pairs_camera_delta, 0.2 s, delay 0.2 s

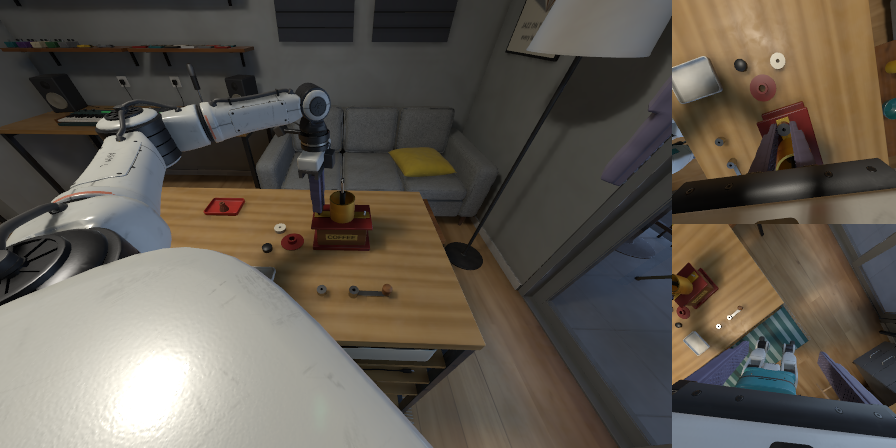R 247 -8 116, 0 74 67, 68 49 -54, 128. L -48 -54 626, 0 74 67, 20 -66 73, 22. Base. Head 47 42. Camera 506, 0 -74 -67

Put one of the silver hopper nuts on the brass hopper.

R: position x=+0 y=+0 z=+0 | L: position x=+0 y=+4 z=+3 rotation rx=-0.1 ry=+0.1 rz=+0.1 grip=-22 | base forward=+0 left=+0 turn_left=+0.0
